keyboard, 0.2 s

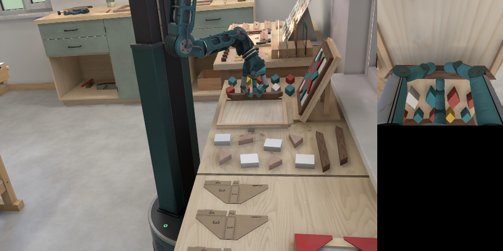R 211 582 1456, 1 100 5, -77 -3 64, 24, tips 0 -19 151, 15 9 151, -21 12 153. Base. Camera 635, -5 43 90, 99 11 0

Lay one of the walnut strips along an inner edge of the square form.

> f6 s1 l1 x15
